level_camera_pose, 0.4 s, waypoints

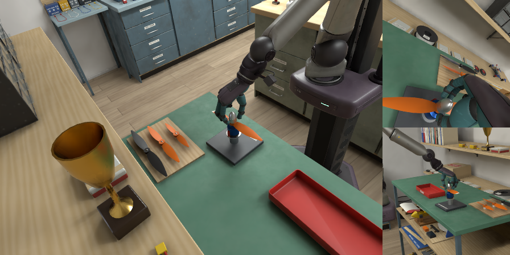R 51 581 671, 1 100 0, -97 1 -26, 31, tips 15 24 125, 24 69 125, 6 70 125, -10 40 66, -21 39 60. Camera 711, -10 67 74, 99 15 0
R513645418501600500403501474031t500500500i500500500m500500500r500500500l500500500

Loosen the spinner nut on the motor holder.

R512645418500600500416500554031i500501500
